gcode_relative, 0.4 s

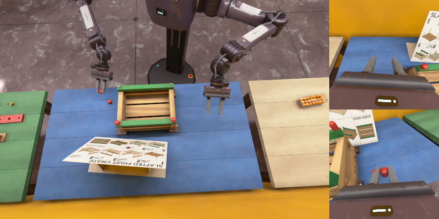R 630 -231 85, 82 12 -56, 14 -99 0, 22. L 579 403 225, 78 24 -57, 29 -96 0, 46. Base. Camera 910 290 975, -32 -13 -94, -36 93 -1

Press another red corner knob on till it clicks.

T1 G91 G1 X-21.4 Y59.5 Z64.1 A-0.1 B-0.1 C7.9 S0.7
